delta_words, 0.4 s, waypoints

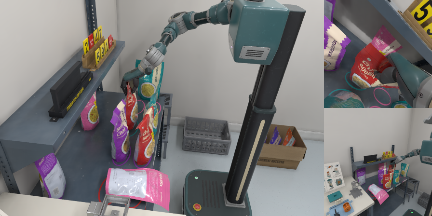R -121 638 1090, -4 100 0, -100 -4 4, 2, tips 17 47 121, 23 64 128, 4 63 127, -12 65 121, -30 94 108. Base. Camera 850, 3 55 84, 100 -5 0

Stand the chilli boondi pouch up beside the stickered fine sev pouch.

R left 4 down 30 away 3 ccw 1 close 2t502511495i499489497m500496499r500500501l500500500 B500500500
